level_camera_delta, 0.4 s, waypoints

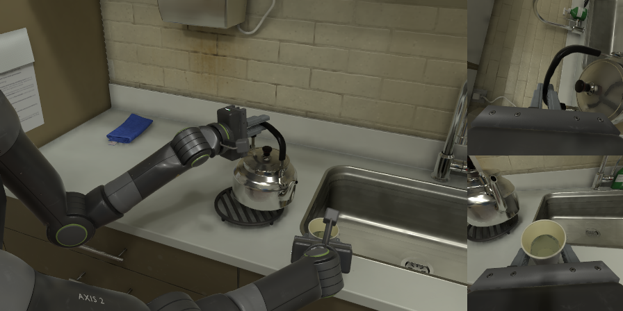R 199 612 739, 21 41 89, 97 0 -23, 55. L 76 420 934, 75 2 66, 6 99 -9, 9. Camera 661, 1 48 88, 100 -2 0

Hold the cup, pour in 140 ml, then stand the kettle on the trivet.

R500499499500500500499 L460522518499486498492
